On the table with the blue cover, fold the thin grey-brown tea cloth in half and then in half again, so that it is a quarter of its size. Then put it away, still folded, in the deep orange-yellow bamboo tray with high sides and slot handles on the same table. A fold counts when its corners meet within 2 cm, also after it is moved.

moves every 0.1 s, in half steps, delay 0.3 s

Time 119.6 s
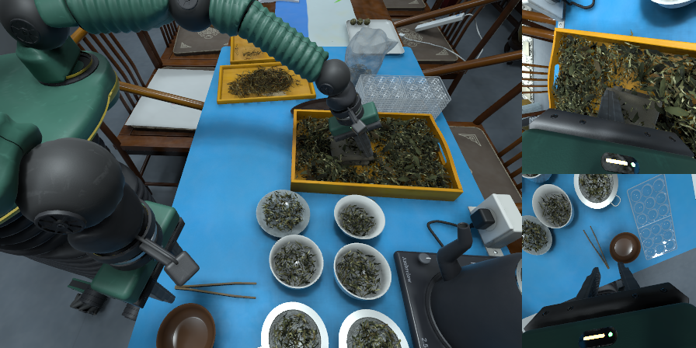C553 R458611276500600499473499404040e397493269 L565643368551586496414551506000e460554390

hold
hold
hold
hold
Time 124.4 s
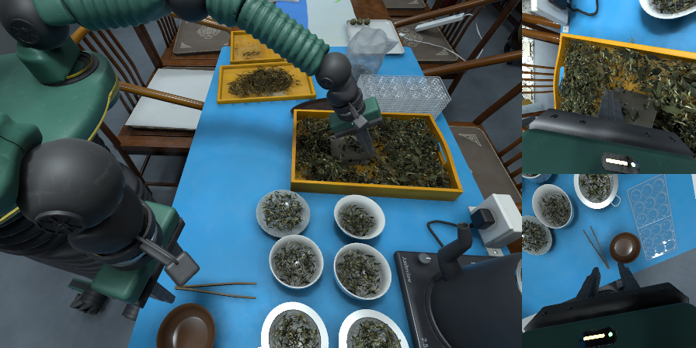C553 R458611275500600499473499404040e397493269 L562637369550586496414550506000e459546392

L451500556500500508500e482480552
L467506536499500506500e490494531
L482504517
hold
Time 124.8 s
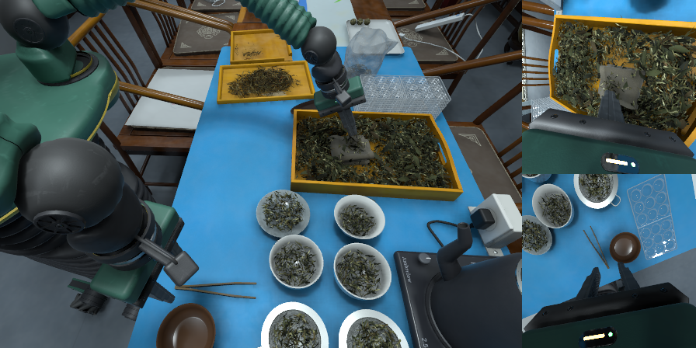C553 R458611276500600499473499404040e397493269 L552634382545589497411545506000e454536405

hold
hold
hold
hold
hold
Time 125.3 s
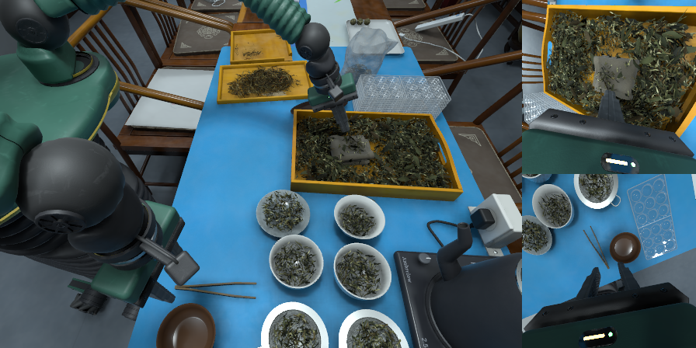C553 R458611276500600499473499404040e397494269 L550635385544590496410544506000e454536406

hold
hold
hold
hold
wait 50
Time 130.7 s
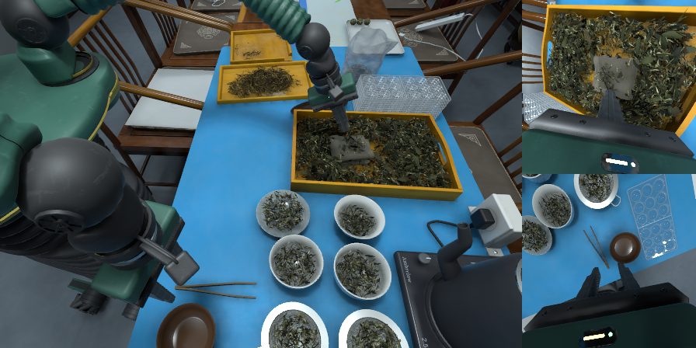C553 R458611276500600499473499404040e397494269 L550635385544590496410544506000e454536406

hold
L493508495
L487520491
L485524491
